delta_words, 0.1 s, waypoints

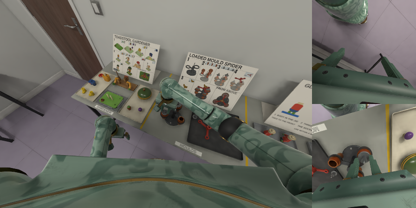R 57 549 316, -1 100 1, -91 -1 42, 30. L -231 656 183, 0 100 0, -100 0 5, 110. Base. Camera 659, 0 83 55, 100 0 0

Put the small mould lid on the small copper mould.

R right 14 up 32 near 9 tipaway 0 open 11 L right 0 B500500500
